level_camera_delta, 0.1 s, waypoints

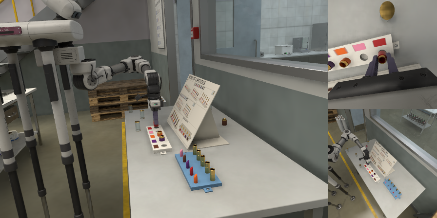R -70 408 1278, 0 100 0, -16 0 99, 24. Base. Camera 459, -2 26 97, 100 7 0

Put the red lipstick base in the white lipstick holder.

R501512500500500501476 B501500500
